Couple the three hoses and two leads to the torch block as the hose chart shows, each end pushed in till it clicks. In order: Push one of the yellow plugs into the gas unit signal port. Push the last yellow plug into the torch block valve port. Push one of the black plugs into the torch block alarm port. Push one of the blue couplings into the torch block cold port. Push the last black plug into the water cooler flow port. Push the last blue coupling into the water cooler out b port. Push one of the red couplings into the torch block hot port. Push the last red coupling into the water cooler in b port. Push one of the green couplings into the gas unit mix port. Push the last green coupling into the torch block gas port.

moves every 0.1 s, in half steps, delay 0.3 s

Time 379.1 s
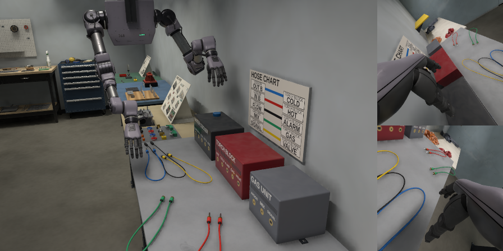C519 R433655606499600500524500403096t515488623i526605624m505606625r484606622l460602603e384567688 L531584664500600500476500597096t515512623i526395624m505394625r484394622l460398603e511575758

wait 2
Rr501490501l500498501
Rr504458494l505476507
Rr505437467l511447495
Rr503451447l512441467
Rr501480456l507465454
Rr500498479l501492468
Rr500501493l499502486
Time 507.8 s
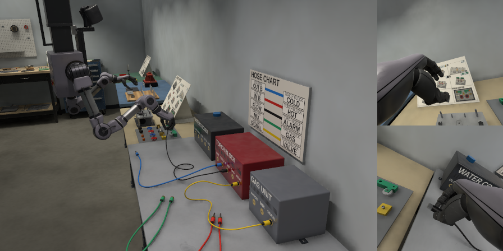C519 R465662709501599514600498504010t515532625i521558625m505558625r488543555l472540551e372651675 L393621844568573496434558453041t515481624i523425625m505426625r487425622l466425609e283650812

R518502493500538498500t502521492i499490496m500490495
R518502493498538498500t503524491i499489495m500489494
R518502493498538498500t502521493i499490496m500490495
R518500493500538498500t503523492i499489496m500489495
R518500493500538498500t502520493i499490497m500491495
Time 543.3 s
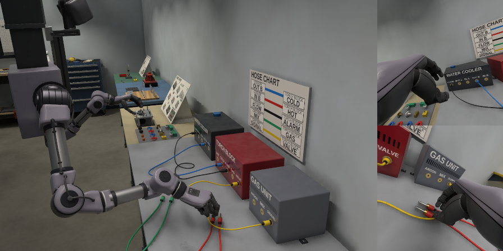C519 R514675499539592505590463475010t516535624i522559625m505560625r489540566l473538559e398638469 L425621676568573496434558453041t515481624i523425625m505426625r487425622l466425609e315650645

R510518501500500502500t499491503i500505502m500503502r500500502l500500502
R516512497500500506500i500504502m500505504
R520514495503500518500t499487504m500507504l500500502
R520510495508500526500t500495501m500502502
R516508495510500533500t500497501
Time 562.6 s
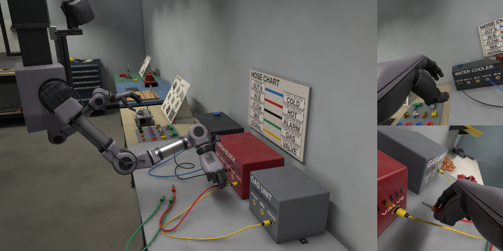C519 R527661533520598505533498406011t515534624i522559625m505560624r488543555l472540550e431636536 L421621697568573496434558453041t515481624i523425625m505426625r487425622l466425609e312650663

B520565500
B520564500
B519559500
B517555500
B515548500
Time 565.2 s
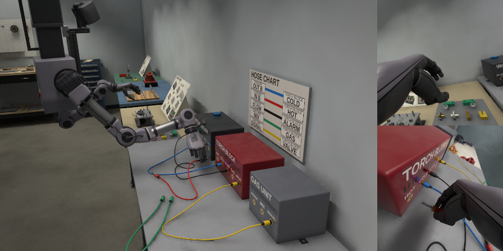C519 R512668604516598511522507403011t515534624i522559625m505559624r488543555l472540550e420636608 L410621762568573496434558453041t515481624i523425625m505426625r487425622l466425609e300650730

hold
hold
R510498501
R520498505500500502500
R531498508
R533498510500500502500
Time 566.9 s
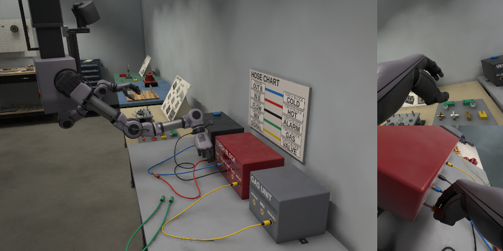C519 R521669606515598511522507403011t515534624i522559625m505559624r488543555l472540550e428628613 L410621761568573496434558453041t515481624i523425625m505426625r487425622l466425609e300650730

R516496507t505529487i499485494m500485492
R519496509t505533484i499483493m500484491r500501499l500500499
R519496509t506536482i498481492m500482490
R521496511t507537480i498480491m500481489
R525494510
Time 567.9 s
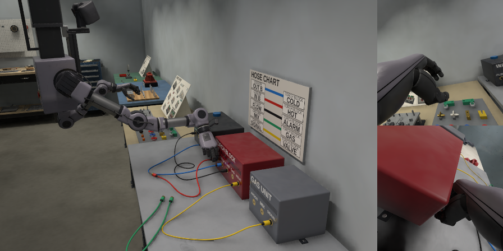C519 R528669607514598510522507403009t513535623i521559625m505559624r488543555l472540550e434619617 L410621761568573496434558453041t515481624i523425625m505426625r487425622l466425609e300650730

R504496504
R500498502
R496500498
R494502496
R494502496t507534483i498481492m500482490
Rt506535482
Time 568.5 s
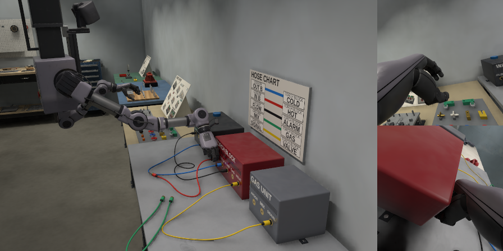C519 R528669607515598511522507403009t514535623i521559625m505559624r488543555l472540550e433620617 L410621761568573496434558453041t515481624i523425625m505426625r487425622l466425609e300650730

Rt506537481i498479491m500481489
hold
R496502498t504529487i499484493m500485492
R498502498t501510497i500495498m500495498
R500502500t500499500i500501500m500501500
hold
R498498500i500501500m500501500
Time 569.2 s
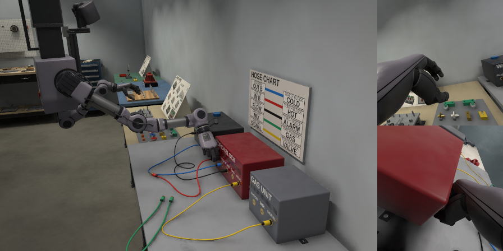C519 R528669607515598511523507403009t515535624i521559625m505559624r488543555l472540550e433621616 L410621762568573496434558453041t515481624i523425625m505426625r487425622l466425609e300650730

R496492500t500500499i500501500
R496484498t500499500i500502500m500502500
R488474497500500498500t500495500i500505500m500505500r500499502l500499502
R478466493500500496500r500499505l500499504
R459464489501500490500m500502501r500499505l500499504
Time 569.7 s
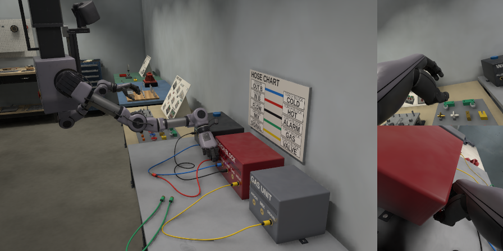C519 R527668607515598511522507403013t515533624i522561626m505561624r488543555l472540550e433621616 L410621761568573496434558453041t515481624i523425625m505426625r487425622l466425609e300650730

R445466484505500484500r500499505l500499505
R433468482505500482500r500499505l500499504
R433470482505500482500r500499504l500499504
R445476486505500486500t500500501r500499503
R463484490503500490500
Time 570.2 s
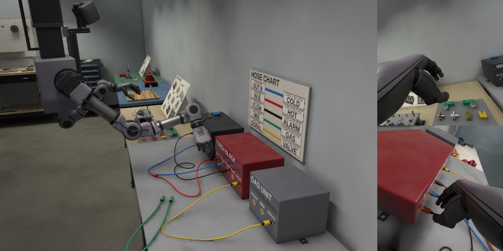C519 R520660605522597512523507403023t515528624i522566626m505566625r488542561l473539555e424631610 L410621762568573496434558453041t515481624i523425625m505426625r487425622l466425609e300649730

R484492495
R496498498
hold
hold
R500500500
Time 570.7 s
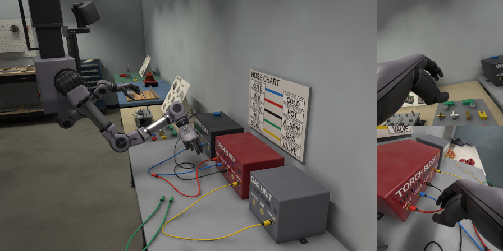C519 R508654603533593515524507403023t515528625i522566626m505565625r489540566l473538559e413641602 L410621761568573496434558453041t515481624i523425625m505426625r487425622l466425609e300649730

hold
B497503498
B490512491
B480525482
B472537475
B467543471
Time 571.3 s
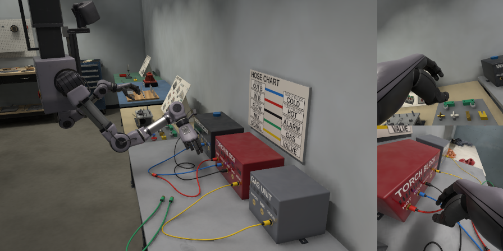C519 R507654602533593515523507403023t515528625i522566626m505565625r489540566l473538559e411641601 L410621761568573495434558453041t515481624i523425625m505426625r487425622l466425609e298650731

B467544471
B472537475
B480527481
B490513491
hold
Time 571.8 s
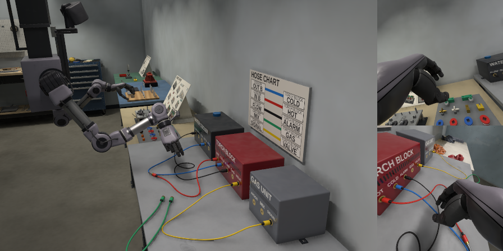C519 R482655597534593512515507401023t515528625i522566626m505565625r489540566l473538559e388641604 L398621764567574490430558459041t515481624i523425625m505426625r487425622l466425609e287650742

hold
hold
hold
hold
hold
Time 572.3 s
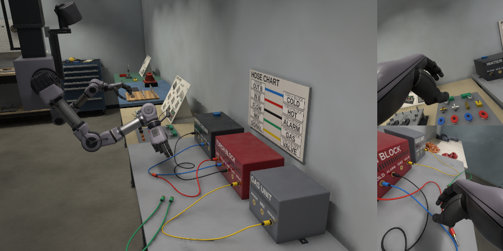C519 R473654596535593511512507401023t515528625i522566626m505565625r489540566l473538559e379641606 L395621766567573487429558461041t515481624i523425625m505426625r487425622l466425609e282650748

R500500500500494500500
R500500498498488500500
R498502496498478500500
R498500496496470498500
R498502496496464498500
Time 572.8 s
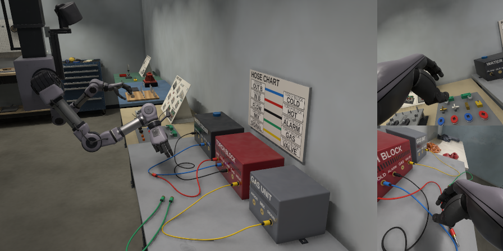C519 R473654596534593512516506401023t515528625i522566626m505565625r489540566l473538559e378641605 L395621766567573487429558461041t515481624i523425625m505426625r487425622l466425609e282650748

R498502494496462498500
R498502494496462498500
R498500494496462498500
R498500496496462500500
R498502496496462500500
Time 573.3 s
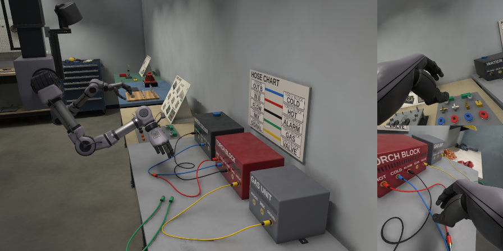C519 R472655595531594517542503409023t515528625i522566626m505565625r489540566l473538559e373643598 L395621766567573487429558461041t515481624i523425625m505426625r487425622l466425609e281649748

R498502496498462498500
R498500496498460498500
R498502494496462500500
R500502494496462500500
R500502496496462498500
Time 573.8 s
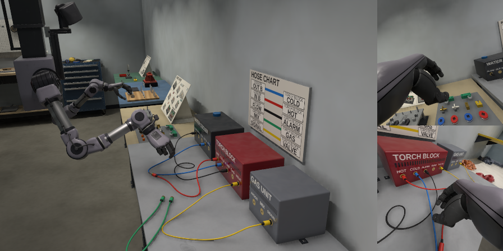C519 R472655595524594524570500429023t515528625i522566626m505565625r489540566l473538559e368642585 L395621766567573487429558461041t515481624i523425625m505426625r487425622l466425609e281649748

R498500496496462498500
R498500496498462498500
R500500496498462498500
R500502494496462500500
R498502496496462500500
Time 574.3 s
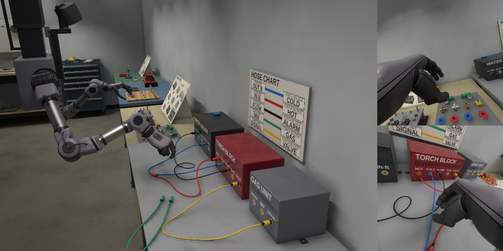C519 R471656594515595527592496461023t515528625i522566626m505565625r489540566l473538559e364635569 L395621766567573487429558461041t515481624i523425625m505426625r487425622l466425609e281649748

R498502496496460498500
R498502496498462498500
R500502496498462500500
R500500498496462500500
R500500498496462498500
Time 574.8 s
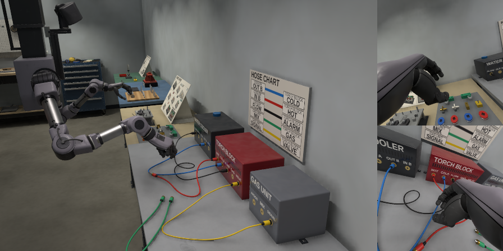C519 R470656593507596527599495491023t515528625i522566626m505565625r489540566l473538559e364629560 L395621766567573487429558461041t515481624i523425625m505426625r487425622l466425609e281649748

R498502496496462498500
R498502496496462498500
R500500498496460498500
R500500498496462500500
R498500498496462500500
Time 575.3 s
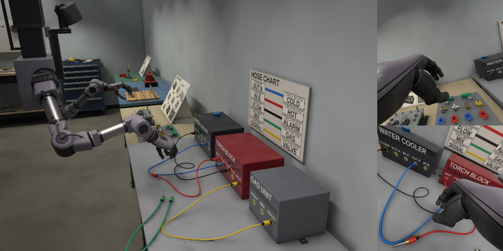C519 R469657592499597524596495526023t515528625i522566626m505565625r489540566l473538559e367622555 L395621766567573487429558461041t515481624i523425625m505426625r487425622l466425609e282650748

R498502498496462500500
R498502498496460498500
R498502498496462498500
R496504496496464500500
R492512497496470500500
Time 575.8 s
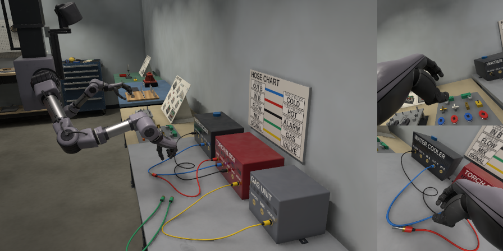C519 R469657591492598519582496557023t515528625i522566626m505565625r489540566l473538559e373620557 L395621766567573488429558461041t515481624i523425625m505426625r487425622l466425609e282650748

R486520495496476500500
R477530491
R473536492500496500500
R478532493500498500500
R486522495
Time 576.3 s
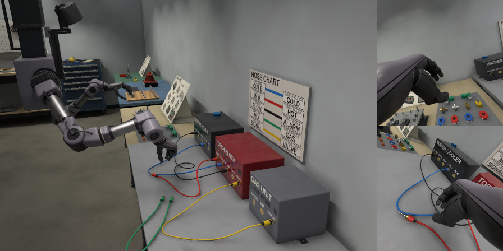C519 R466660590488598513563497577023t515528625i522566626m505565625r489540566l473538559e378620561 L395621766567573488429558461041t515481624i523425625m505426625r487425622l466425609e282650748

R494510498
R498504498
hold
hold
hold
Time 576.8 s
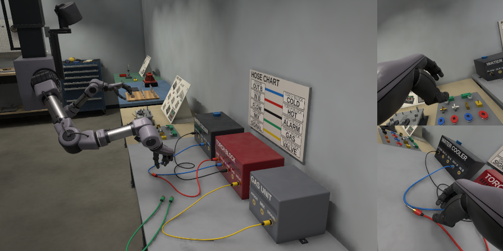C519 R462666589488598513563497578023t515528625i522566626m505565625r489540566l473538559e374620559 L395621766567573487429558461041t515481624i523425625m505426625r487425622l466425609e282650748

R487512509500502500500t500502500i500498500m500498500
R473526518500504498500
R460540527498504498500m500499500
R458546527498504498500
R469546522
R483540511500502500500
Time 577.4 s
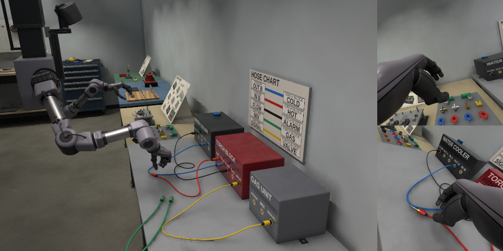C519 R459670591489599513564497577019t515530625i522564626m505564625r489540566l473538559e371621557 L395621766567573487429558461041t515481624i523425625m505426625r487425622l466425609e282650748

R490530503
R492522497
R491516491
R491514489
R493512490
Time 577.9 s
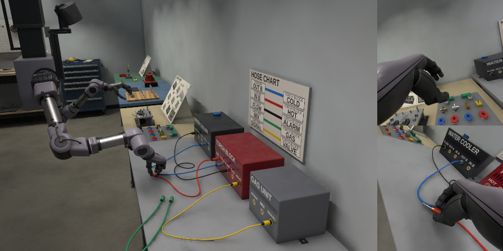C519 R453680595490599512565498576019t515530625i522564626m505564625r489540566l473538559e364626557 L395621766567573488429558461041t515481624i523425625m505426625r487425622l466425609e282650748

R496512494
hold
Rt499502500i500497500m500499501
Rt499505500i499494500m500496501
hold
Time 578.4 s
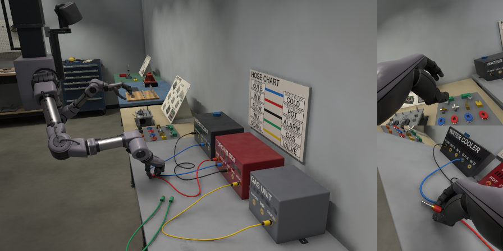C519 R451682593490599512565497576018t516530625i522564626m505564625r489540566l473538559e362626556 L395621766567573487429558461041t515481624i523425625m505426625r487425622l466425609e281649748

Rt500506499i499494499m500495500
Rt500501499i500499499m500495500
Rm500498500
Rt500510497i499494498m500497499r500500499
Rt501519494i499489497m500495497r500500497l500500498
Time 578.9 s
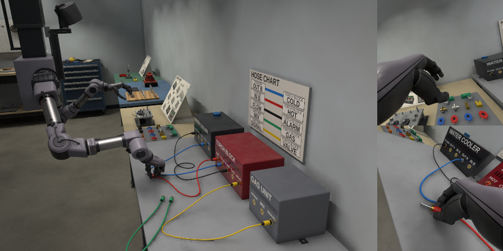C519 R451682593490599512565497576011t515533625i522560626m505560625r489540566l473538559e362626556 L395621766567573487429558461041t515481624i523425625m505426625r487425622l466425609e281650748

Rt502525491i499487496m500491496
R494500500i499487495r500500497l500500497
R496490500r500500497
R498470500l500500498
R502448500t502516495i499490497m500494498r500500497l500500498
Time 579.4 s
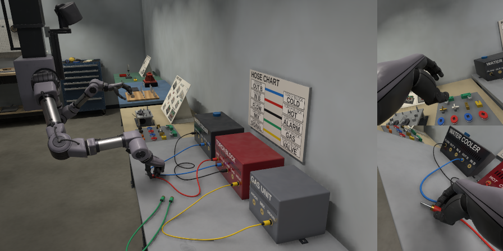C519 R451682593490599512565498576009t515535624i522559626m505559624r489540563l473538557e362626556 L395621766567573487429558461041t515481624i523425625m505426625r487425622l466425609e282650748

R502430498l500500498
R500424500r500501497l500501498
R500430500t502517494l500501498
R500442500
R500468500m500493497r500501499l500501498
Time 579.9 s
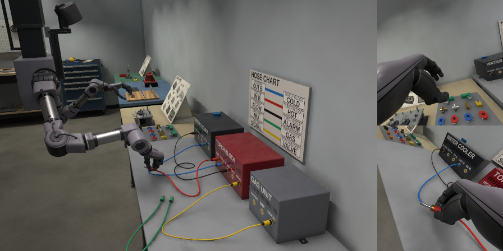C519 R451671592490599512565498576009t515535624i522559626m505559625r488541559l473538554e362620551 L395621766567573487429558461041t515481624i523425625m505426625r487425622l466425609e282650748

hold
hold
hold
hold
hold
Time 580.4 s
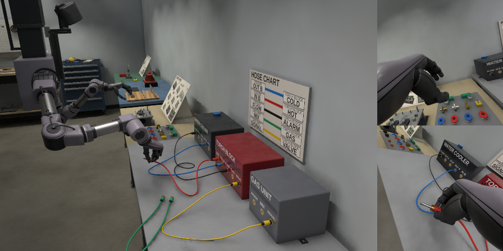C519 R451661593490599512565498576009t515535624i522560626m505559625r488542556l472539551e363610545 L395621766567573487429558461041t515481624i523425625m505426625r487425622l466425609e282650748

R502500500
hold
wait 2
B504501502
B514506508
B529513517
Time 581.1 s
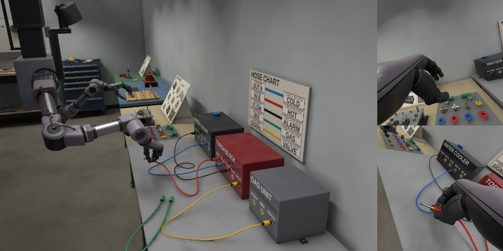C519 R451661593490599512565498576009t515535624i522560626m505559625r488542556l472539551e364610545 L395621766567573487429558461041t515481624i523425625m505426625r487425622l466425609e282650748

R506498506 B541519524
B549523528
B550524528
B545522526
B534516520
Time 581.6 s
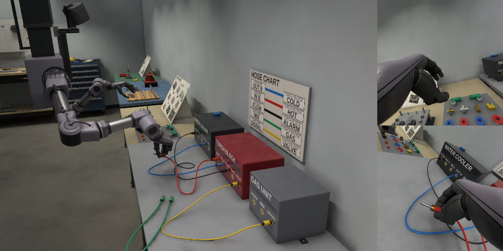C519 R464661610489599512561498579009t515535624i522560626m505559625r488542556l472539551e376610555 L399621780567573491431558457041t515481624i523425625m505426625r487425622l466425609e286650755

B520509512
hold
hold
hold
hold
